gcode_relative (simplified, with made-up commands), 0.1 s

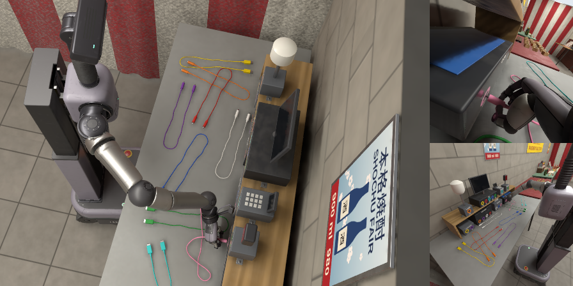R 540 -462 32, 48 -15 -86, -32 -95 -2, 1, tips 12 28 89, 16 47 91, 5 38 53, -8 36 47. Base. Camera 386 -857 1816, 7 42 -91, 100 0 7

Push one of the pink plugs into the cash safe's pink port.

G91 G1 X0.6 Y0.9 Z-0.4 A0.0 B0.0 C0.0 S0.0
M100 (thumb) 1.0 2.2 -2.2
M100 (index) 1.0 -0.9 -2.2
M100 (base) 0.0 -0.1 -0.1
